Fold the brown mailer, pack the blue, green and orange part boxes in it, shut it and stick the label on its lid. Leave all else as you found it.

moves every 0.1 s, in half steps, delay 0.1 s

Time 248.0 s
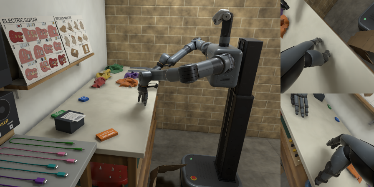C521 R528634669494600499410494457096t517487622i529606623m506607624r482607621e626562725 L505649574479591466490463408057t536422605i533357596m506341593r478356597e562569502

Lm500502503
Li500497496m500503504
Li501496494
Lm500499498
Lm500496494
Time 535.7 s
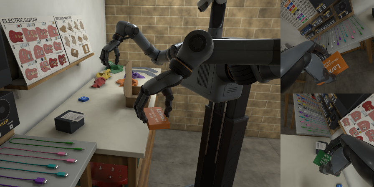C521 R461567547500600499422500438039t518515624i526571625m506571624r485570621e537571609 L509567388500600500599500514053t517492624i526422625m506422625r485422621e623521376

L499498503 B500500441
B500500438
B500500434
B500500430
B500500427
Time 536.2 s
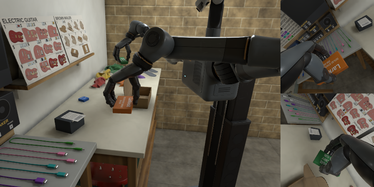C521 R477567579500600499409500459039t518515624i526571625m506571624r485570621e565571620 L484567413500600500599500490053t517492624i526422625m506422625r485422621e592521374

R501500502 B500500424
B500500422
B500500419
B501500418
B501500416
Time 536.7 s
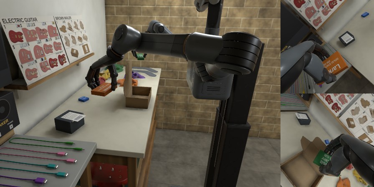C521 R506567611500600499401500488039t518515624i526571625m506571624r485570621e603572624 L463567450500600500592500461053t517492624i526422625m506422625r485422621e554521381

B500500415
L500500500t500482498m500506498 B500500415
B500500415
R502498499 B500500415
R502498499 B500500415
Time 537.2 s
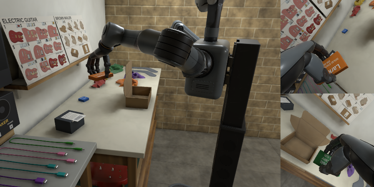C521 R547567634499600500402500520039t518515624i526571625m506571624r485570621e643572615 L454567496500600500574500433053t517492624i526422625m506422625r485422621e519521401

B500500416
Rt500517497m500495499r500497499 B500500418
B500500420
B500500422
B500500424
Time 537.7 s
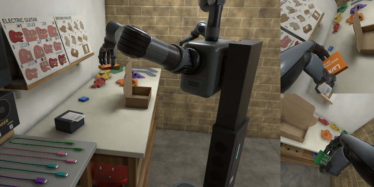C521 R591567643499600500413500550039t517515624i526571625m506571624r485570621e676572595 L460567540500600500550500414053t517492624i526422625m506422625r485422621e492521429

B500500426
B500500429
B500500433
B500500438
B500500442
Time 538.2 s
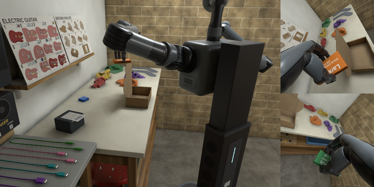C521 R629567639499600500429500571039t517515624i526571625m506571624r485570621e699572571 L476567574500600500526500403053t517492624i526422625m506422625r485422621e477521459

R497500499 B500500445
B500500449
B500500455
L499498498 B500500460
B500500464
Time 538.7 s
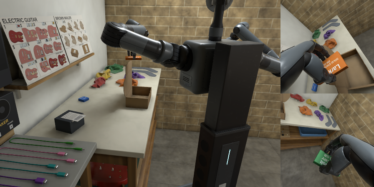C521 R655567630499600500444500583039t517515624i526571625m506571624r485570621e710572550 L492567595500600500507500400053t517492624i526422625m506422625r485422621e472521482

R498498501499500498500 B500500469
L499500498t502482499 B500500475
B500500481
B500500486
R497500499 L497500499 B500500491
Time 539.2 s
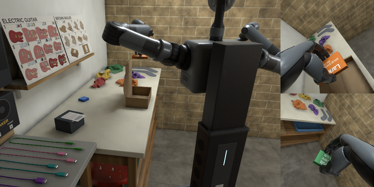C521 R666567625500600500452500588039t517515624i526571625m506571624r485570621e715571540 L501567604500600500498500400053t517492624i526422625m506422625r485422621e471521493

hold
hold
hold
L532492529500502500500 B500500500
L563484556500504500500
